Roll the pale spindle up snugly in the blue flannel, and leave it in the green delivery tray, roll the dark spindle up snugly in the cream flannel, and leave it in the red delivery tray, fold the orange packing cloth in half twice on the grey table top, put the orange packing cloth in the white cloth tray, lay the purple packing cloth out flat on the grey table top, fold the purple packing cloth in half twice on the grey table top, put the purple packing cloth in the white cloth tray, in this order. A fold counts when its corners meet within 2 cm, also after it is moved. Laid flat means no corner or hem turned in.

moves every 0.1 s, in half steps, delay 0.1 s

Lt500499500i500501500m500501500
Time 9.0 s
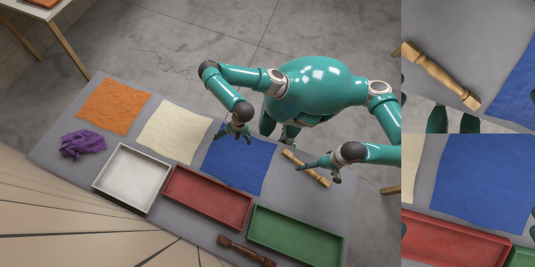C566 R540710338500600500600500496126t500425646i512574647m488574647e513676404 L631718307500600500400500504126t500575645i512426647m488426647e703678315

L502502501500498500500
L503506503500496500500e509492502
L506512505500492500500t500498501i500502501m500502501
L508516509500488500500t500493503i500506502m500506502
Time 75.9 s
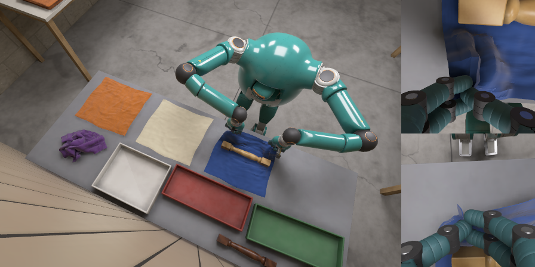C566 R551758373507598516591500460000t500495643i512504644m488504644e488683406 L606757348506599516408500540000t500501642i512496646m488500644e676698334

R493492487508498496500 L493492487508500496500
R491490482509500495500 L492490481509500495500
R490490477512500494500 L490490477512500494500
R489492476514500496500e510504488 L490490474512500494500
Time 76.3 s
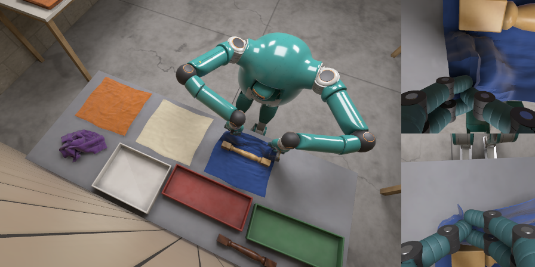C566 R549756370510597522592500460000t500495643i512504644m488504644e489684406 L604755345510597522408500540000t500501642i512496646m488500644e674698333

R487494474514500496500e511504486 L489494473512500494500
R489494473512500494500e513506484 L489496473512500494500e471500495
R489496473512500494500e515508484 L489498473513500493500
R487500474513500493500 L489498473513500493500
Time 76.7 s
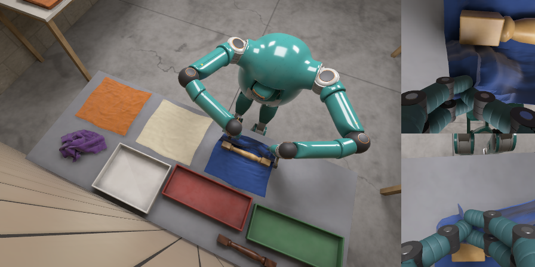C566 R546754365514594531592500460000t500496643i512504644m488504644e491685402 L602753339514594532408500540000t500501642i512496646m488500644e669699332

R487506474515500494500 L490506474512500494500
R489508473515500494500 L490510474512500494500
R489510473514500496500 L489510473513500493500
R489512476512500494500t500514492 L487512474513500493500e458506497
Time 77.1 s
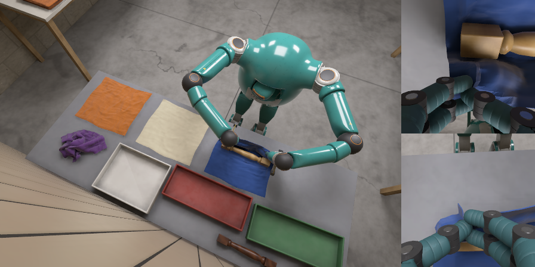C566 R544755359518589541592500460000t500496643i512504644m488504644e495689398 L600754334518589541408500540000t500501642i512496645m488500644e662700332

R489514476512500494500 L489514476512500494500e463500498
R492514475512500494500 L492514475511502496500e464502500
R490518477511500496500 L490516477508500496500e463504501
R491518480507500498500 L491520480507500495500e465504502
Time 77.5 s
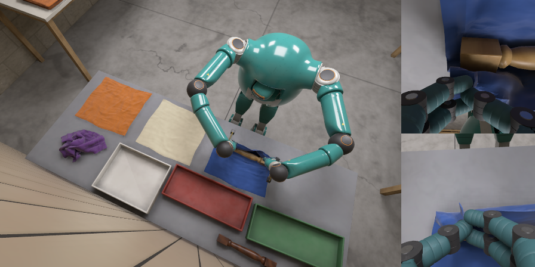C566 R542758354522584550592500460000t500496643i512504644m488504644e501694393 L598757329522584549409500540000t500501642i512496645m488500644e654701331

R491518482504500498500 L491520482505500497500e468502502
R494518485504500498500 L494518485504500498500e475504503
R496514489504500498500 L494512488503500500500e480504502
R498510493 L498510493
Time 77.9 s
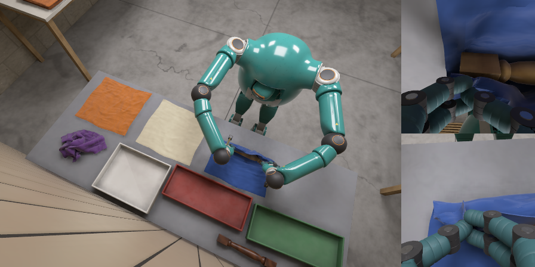C566 R540762351523582553592500460000t500496643i512504644m488504644e506698390 L596761325523582553408500540000t500501642i512496645m488500644e647702332

R500506497
R498500499500500500500 L498500499500500500500
R500500500
hold
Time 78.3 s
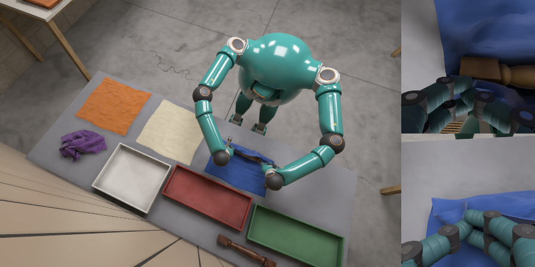C566 R540763350524581554592500460000t500496643i512504644m488504644e507700389 L596762325524581553408500540000t500501642i512496645m488500644e645703332

hold
R498502499 L501502498
R497504497 L501504496
R495506496 L499506494
R495506496 L499506494
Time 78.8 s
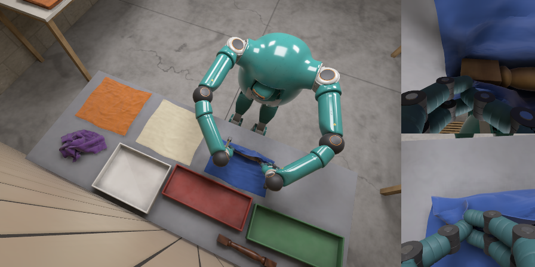C566 R539764350524581554592500460000t500496643i512504644m488504644e507700389 L596762324523581553408500540000t500501642i512496645m488500644e645703332

R495506496 L499506494
R495506496 L499506494
R495504496 L501506496
R495504496 L502506494
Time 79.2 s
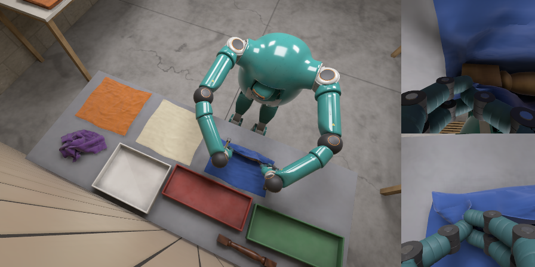C566 R538765349524581554592500460000t500496643i512504644m488504644e508701388 L596764323523581554408500540000t500501642i512496645m488500644e643704332

R497504497 L501504496
hold
hold
hold
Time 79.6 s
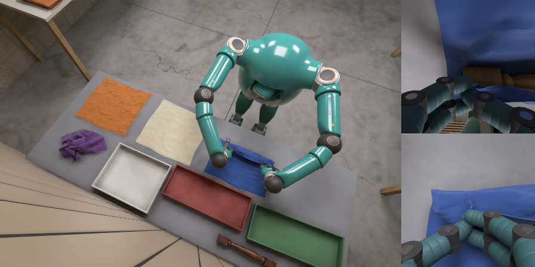C566 R538765349523581554592500460000t500496643i512504644m488504644e509702388 L596764322524581553408500540000t500501642i512496645m488500644e643704332

hold
L501502498
R498502499t500511494i500492497m500491496 Lt500490495i500510495m500507497
R497502500t500503499i500499500m500499499 L503502497t500498499i500504498m500501500
R497502500t500492502i500508502m500507502 Lt500511503i500492501m500489503
R496502499t500492503i500507502 L503502497t500509503i500493502m500493502
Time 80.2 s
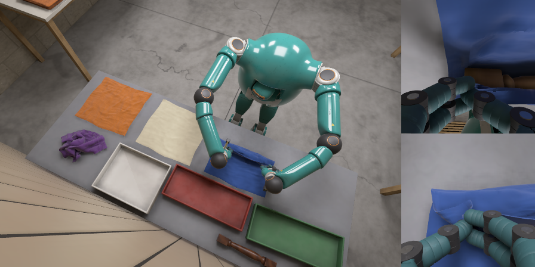C566 R538766349523581554592500460000t500496643i512504644m488504644e509702388 L596765322523581553408500540000t500501642i512499644m488499644e643704332

R494502498t500486503i500513502m500513502 L502502494t500514503i500487502m500486502
R494500498t500495501i500504501m500505501 L502500494t500505501i500496501m500496501
R493500497t500493500i500507500m500507500 L502500494t500509500i500491500m500490500
R493500497t500498500i500502500m500502500 L502500491t500502500i500498500m500498500
